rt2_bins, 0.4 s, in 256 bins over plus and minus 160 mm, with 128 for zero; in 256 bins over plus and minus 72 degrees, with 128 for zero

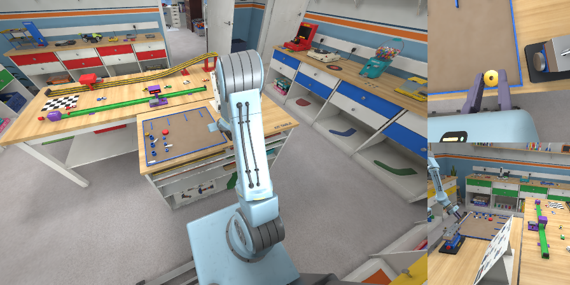R 592 -88 131, 67 3 -74, 6 -100 2, 24. Base. Camera 13 157 695, 62 -24 -75, -35 -93 0

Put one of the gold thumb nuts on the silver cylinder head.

0 125 61 149 130 116 100 255 128 128 128
